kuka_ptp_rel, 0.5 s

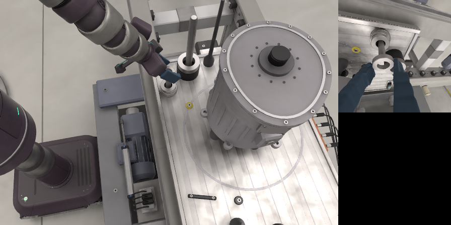R joints 8 17 -11 25 -83 -8 80, 671 97 134, 42 28 -86, -39 91 10, 52. Torso joints 292. Camera 577 -437 906, 8 41 -91, 98 -19 0

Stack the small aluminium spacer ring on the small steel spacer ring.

PTP_REL {A1 -1.13, A2 1.10, A3 2.07, A4 -0.12, A5 3.41, A6 0.59, A7 -7.28}
GRIP(38.8)
